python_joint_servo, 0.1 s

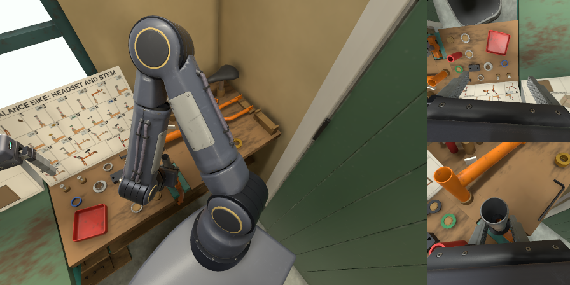R joints -6 43 23 138 -87 72 -12, 331 -207 871, 29 -55 -79, -89 -46 0, 40. L joints -30 29 -4 81 -16 79 2, 470 69 1081, 0 0 -100, 47 88 0, 110. Torso joints 511. Base. Camera 16 -56 1512, 34 -43 -83, -78 -62 0
right.servo_j([-0.106, 0.756, 0.401, 2.401, -1.517, 1.261, -0.202])
right.gripper.move(0.040)
left.servo_j([-0.520, 0.515, -0.075, 1.422, -0.279, 1.371, 0.042])
left.gripper.move(0.110)
torso.move(0.511)
base.move(0.000, 0.000, 0.000)

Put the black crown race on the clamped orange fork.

right.servo_j([-0.106, 0.865, 0.346, 2.392, -1.616, 1.251, -0.104])
right.gripper.move(0.029)
